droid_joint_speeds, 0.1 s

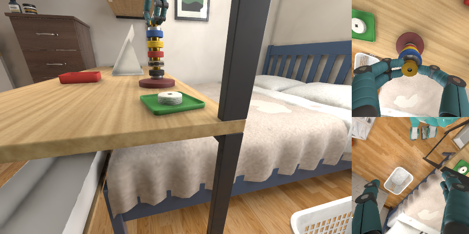R joints 156 73 -67 106 138 -115 -8, 335 -161 363, 0 0 -100, 0 100 0, 126, tips 0 -75 146, 12 74 147, -12 74 147. L joints 135 76 -94 54 -74 103 75, 603 436 204, -1 1 -100, 38 92 0, 24, tips 0 21 129, 12 -19 131, -12 -20 131. Torso joints 350. Base. Head 34 23. Camera 168 52 107, 76 52 -39, 56 -83 0

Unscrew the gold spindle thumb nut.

[0.00, 0.00, 0.00, 0.00, 0.00, 0.00, 0.00, 0.00, 0.000, 0.000, 0.000, 0.000, 0.000, 0.000, 0.000, 0.000, 0.000, -0.07, 0.00, 0.12, 0.01, -0.07, 0.02, -1.33, 0.77, 0.000, 0.017, 0.002, 0.000, -0.017, 0.005, 0.000, -0.015, 0.006, 0.000, 0.000, 0.000, 0.00, 0.00, 0.00]
